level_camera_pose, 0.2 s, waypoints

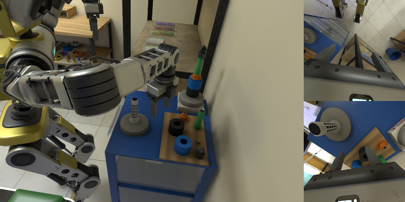R 59 448 531, 0 100 0, 66 0 75, 65. L -229 289 827, 0 100 0, -34 0 94, 110. Base. Camera 558, 4 61 79, 100 -6 0
R515612383500600500566500575065 L443572457500600500466500594110 B500500500

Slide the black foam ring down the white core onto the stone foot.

R526618381500600500579500562068
